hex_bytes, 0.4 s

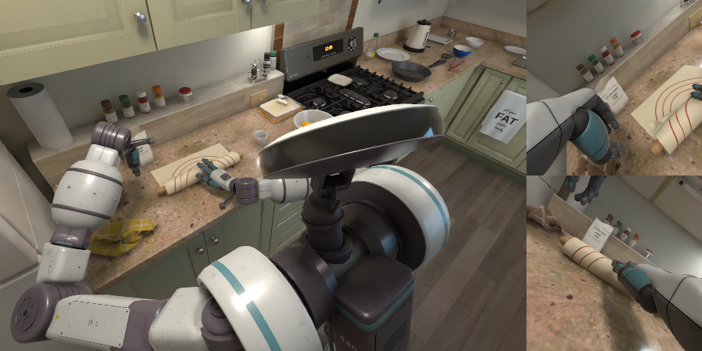R -166 896 810, -26 90 34, -57 -43 70, 36, tips 72 128 92, 37 179 117, 6 190 125. L -437 717 740, 0 100 1, 44 1 -90, 28, tips 21 -34 154, 30 -82 155, 6 -82 154. Base. Camera 1796, 3 71 71, 100 -4 0

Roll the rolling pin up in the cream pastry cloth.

7F88AF868800800800B7D80080080080A7E68168008008008047F57FC800800800C2F800800800800800800800800800800800800
